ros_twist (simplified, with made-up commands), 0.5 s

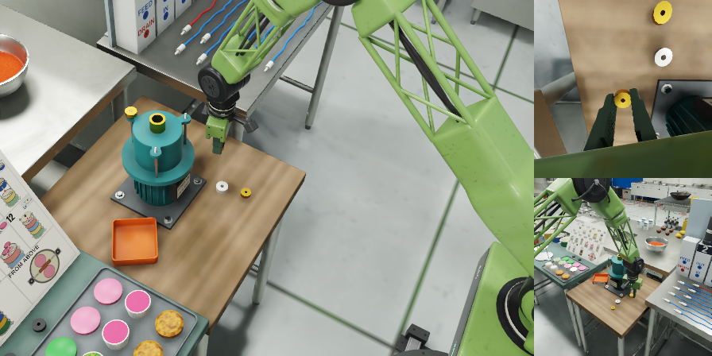R 846 -154 56, -1 0 -100, -27 96 0, 23. Base. Camera 417 723 1190, 19 -59 -78, -88 -45 12

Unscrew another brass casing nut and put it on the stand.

twist: {linear: {x: -0.001, y: -0.002, z: -0.083}, angular: {x: 0.00, y: -0.01, z: -0.69}}
gripper: {position: 0.000}
cmd_vel: {linear: {x: 0.000, y: 0.000}, angular: {z: 0.000}}
